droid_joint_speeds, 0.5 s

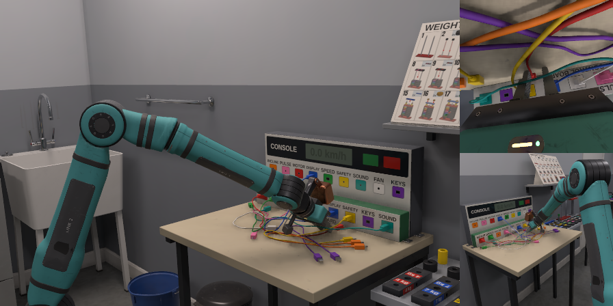R joints 18 16 103 56 31 -77, 901 -167 17, 71 23 -67, -30 95 1, 24. Camera 67 -1405 531, 38 91 -18, 92 -39 -4

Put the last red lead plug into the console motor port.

[-0.16, -0.02, 0.03, -0.85, -0.49, 1.30, 0.78]
